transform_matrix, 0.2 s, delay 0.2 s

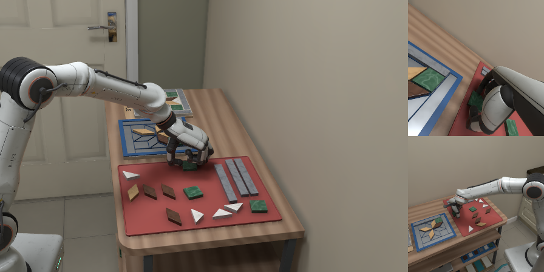R 536 455 8, 0 0 -100, 98 18 0, 22, tips 24 37 155, 24 99 156, 9 62 106, -14 57 93, -31 55 85. Base. Camera 520 -858 891, 4 86 -50, 100 -1 6
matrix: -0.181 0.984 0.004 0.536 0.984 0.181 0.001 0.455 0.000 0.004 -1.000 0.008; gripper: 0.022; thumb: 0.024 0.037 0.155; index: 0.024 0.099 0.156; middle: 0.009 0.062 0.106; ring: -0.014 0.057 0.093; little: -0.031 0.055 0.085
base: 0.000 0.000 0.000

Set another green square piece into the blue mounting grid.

matrix: -0.180 0.984 0.004 0.536 0.984 0.180 0.001 0.455 0.000 0.004 -1.000 0.008; gripper: 0.007; thumb: 0.024 0.040 0.153; index: 0.024 0.095 0.155; middle: 0.009 0.061 0.100; ring: -0.014 0.057 0.090; little: -0.030 0.056 0.081
